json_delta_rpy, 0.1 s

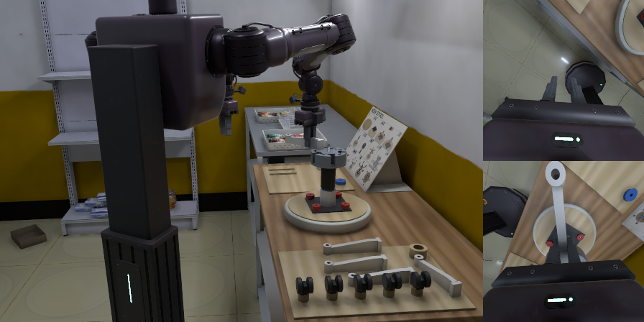R 573 -206 254, 1 0 -100, 93 -37 0, 13. L 519 104 279, 0 0 -100, -44 -90 0, 25. Base. Camera -927 -746 693, 84 46 -30, 47 -88 -3

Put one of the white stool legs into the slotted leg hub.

{"right": {"position": {"x": -0.2, "y": 0.2, "z": -2.4}, "rotation": {"roll": -0.2, "pitch": 0.1, "yaw": -0.1}, "grip": 0.00}}
